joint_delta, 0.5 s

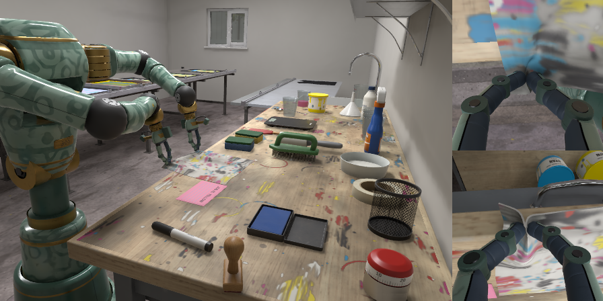R joints 71 -20 -98 89 51 -91 18, 250 209 21, 30 8 -95, -5 100 7, 0, tips 0 -7 98, 0 4 99. L joints 94 102 -116 124 70 -56 110, 267 364 21, 24 -3 -97, -11 -99 0, 0, tips 0 4 98, 0 -6 98. Torso joints 430. Camera 738 -585 355, -34 89 -31, 93 37 3

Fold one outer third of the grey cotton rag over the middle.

R513525571482573500439501t500510496i500487494 L518412556443600339499500t500490496i500513494
